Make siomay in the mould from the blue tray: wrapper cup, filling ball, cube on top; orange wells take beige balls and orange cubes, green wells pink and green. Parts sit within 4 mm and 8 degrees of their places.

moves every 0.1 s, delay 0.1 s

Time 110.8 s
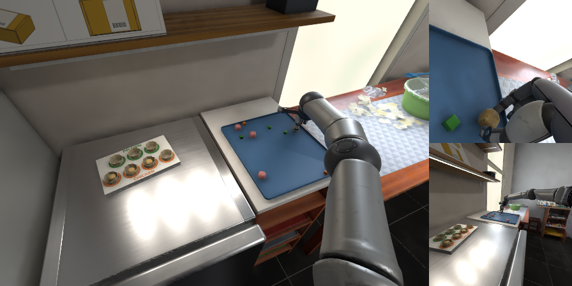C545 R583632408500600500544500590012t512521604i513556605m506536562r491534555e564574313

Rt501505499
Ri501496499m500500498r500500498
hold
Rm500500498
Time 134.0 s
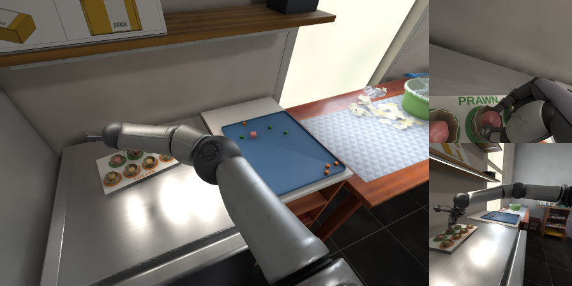C545 R430628373475597506523500597010t513523604i513556605m505537559r491534552e501570311

Rt501500500i500499500
R501497499t500498500i500501500
R501496499t500497500i500503500
R503488500t500496500i500504500
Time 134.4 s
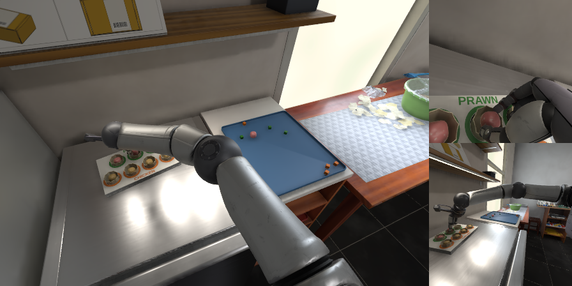C545 R430628372475597506523500597013t513521604i513557605m505537559r491534552e502570312

R508479501t500492500i500508500m500500501r500500501
R525475505500498499500t500485500i500515500m500500502r500500502
R543477510499497497500r500500503e544480515
R558485514499496496500m500500503e555481516
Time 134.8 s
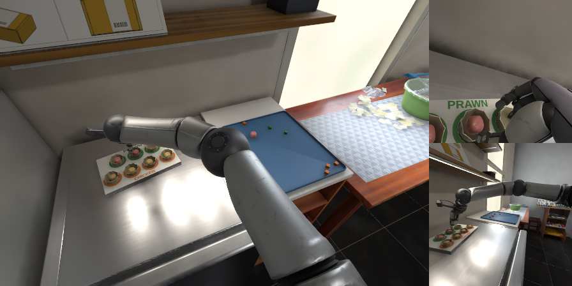C545 R434622374475597506522500598029t513511605i513569606m505537560r491534553e505566313

R566492516499495495500t500496500e560486514
R569497516499495495500e561491511
R570499516499494495500
R571499516499495495500
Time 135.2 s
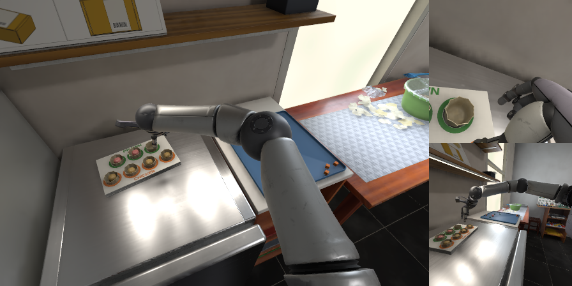C545 R455620379480598504517500599038t513505605i513574605m505537562r491534555e523561318

R571499516499495494500
R570500516499495494500
R570500516499494494500e550501494
R570501516499494495500e549504492
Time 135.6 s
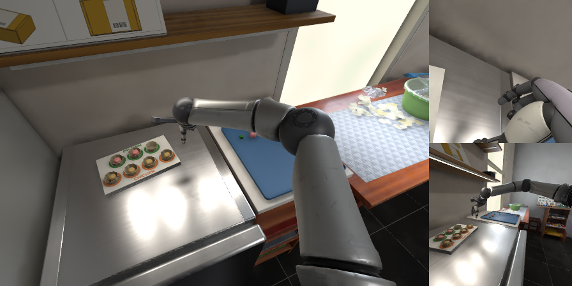C545 R477620385486599502511500599038t513505605i513574605m505537562r491534555e540559318

R570500516500495495500e546504490
R570500516500495495500e542505489
R570500516500495494500e539505487
R570500516500495494500e536508487
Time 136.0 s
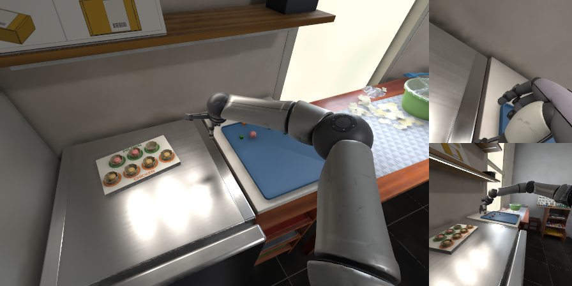C545 R500620390491600500505500600038t513505605i513574605m505537562r491534555e555560315

R571501517500495494500e532508487
R570501516500495495500
R568503516500495495500
R558505513
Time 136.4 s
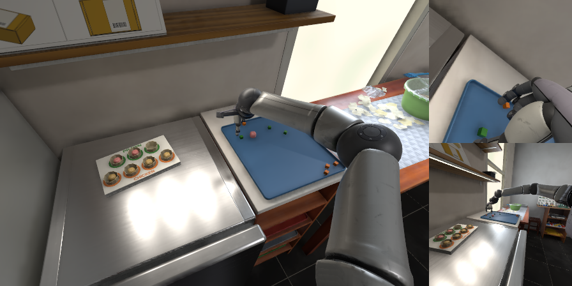C545 R523621396497600500499500600038t513505605i513574605m505537562r491534555e566563311

R546507510500498497500
R528506506
R514503503
hold
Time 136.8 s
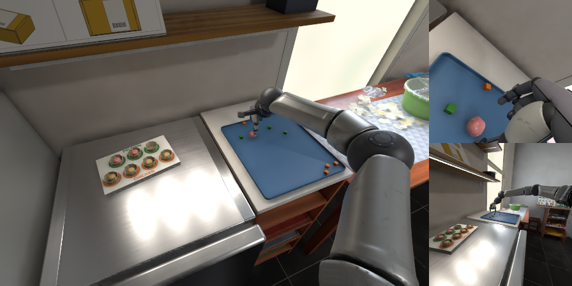C545 R537623399500600500496500600038t513505605i513574605m505537562r491534555e570565309

hold
hold
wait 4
R498499499
hold
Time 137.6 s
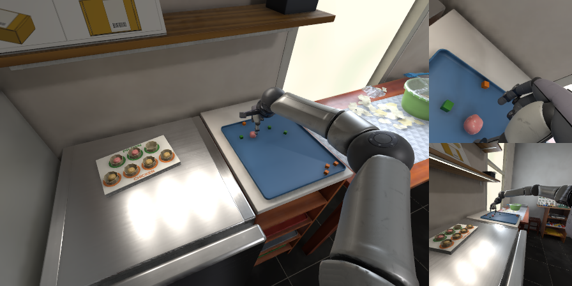C545 R538623399500600500496500600038t513505605i513574605m505537562r491534555e570565309

hold
hold
R499511498500502500500t500505500i500496500
R499522498500504500500t500512500i500488500
R499526498500505500500t500512500
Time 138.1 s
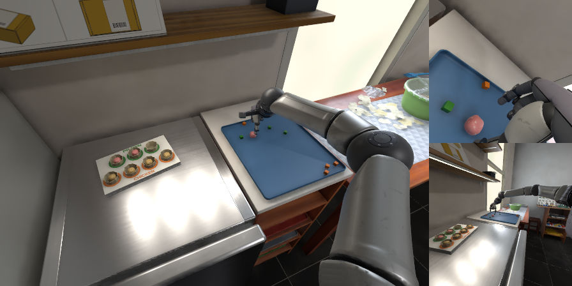C545 R538625399500600500497500600034t513507605i513571605m505537562r491534555e570566310

R499522498501505500500t500511500i500488500
R499514498t500509500i500495500
Rt500507500i500494500
R499501499500501500500t500503500i500495500
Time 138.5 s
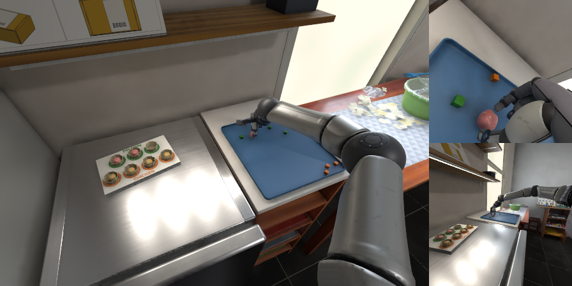C545 R537632399500600500502500600016t513519605i513559606m505537562r491534555e569567310

Ri500497499
R500499499t500503499i500496499m500500498r500500499
Rt500505499i500496499r500500498
Rm500500497
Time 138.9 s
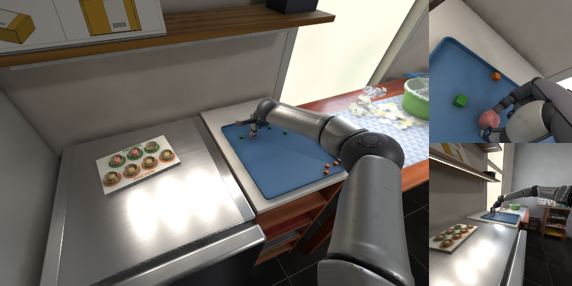C545 R537632399500600500503500600012t513522605i513556605m505537562r491534555e569567310

Rr500500498
hold
Rm500500499
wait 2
R499488499
R496476498e504495497
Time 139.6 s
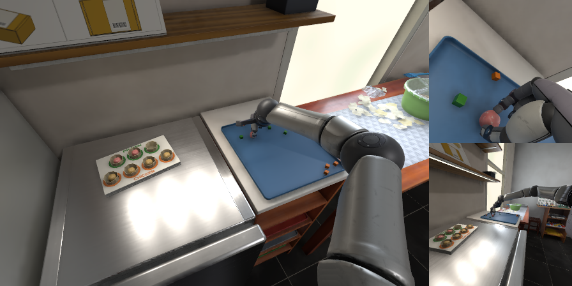C545 R538632399500600500503500600010t513523604i513555605m505537559r491534552e569567310

R482465496500497500500
R467462493500495500500
R450469490500491500500
R439479488500490500500
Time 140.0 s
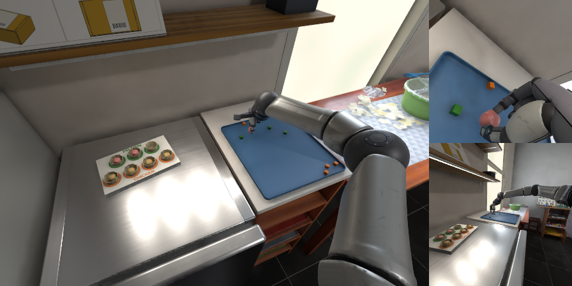C545 R533624398500600500501500600010t513523604i513555605m505537559r491534552e569565310

R433489486500488500500e477493510
R430494485500488500500e474497511
R429496485500487500500
R429497485500487500500
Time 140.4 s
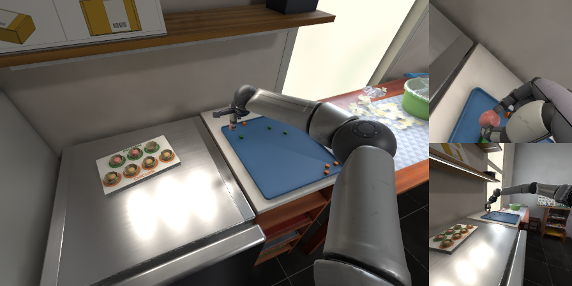C545 R513619395500600500489500599010t513523604i513555605m505537559r491534552e562561313

R428497485500487501500
R428497484500488501500
R429497485500488500500e459501509
R429497485500488500500
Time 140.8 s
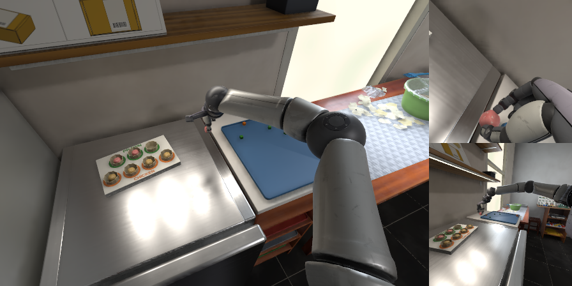C545 R488618390500600500473500596010t513523604i513555605m505537559r491534552e547560317

R429497485500487500500
R429497484500487500500
R429497485501487501500
R430500485501488501500e447511499
